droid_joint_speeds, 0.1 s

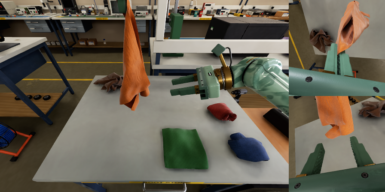R joints 65 55 -41 120 121 -61 -8, 497 -106 1031, 23 88 -40, 97 -26 -1, 50. L joints 142 7 -87 56 159 -137 -5, 556 52 1245, 27 0 -96, -91 33 -25, 2. Torso joints 229. Base. Head 0 43. Camera 197 0 1268, 73 0 -68, 0 -100 0

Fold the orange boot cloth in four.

[0.06, -0.03, -0.03, -0.01, 0.01, -0.05, 0.04, 0.54, -0.08, -0.02, 0.13, -0.03, -0.04, -0.12, -0.35, 1.00, 0.000, 0.000, 0.000, 0.00, 0.00, 0.00]
